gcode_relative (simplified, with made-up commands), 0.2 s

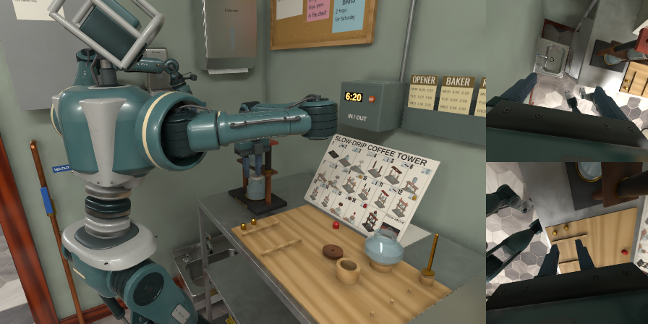R 372 -198 202, 0 0 -100, 91 -42 0, 32. L 511 226 348, 24 -19 -95, -40 -91 9, 110. Base. Camera -385 -722 566, 76 56 -33, 59 -81 -2

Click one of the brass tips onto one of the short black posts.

T1 G91 G1 X-7.4 Y-4.3 Z-53.1
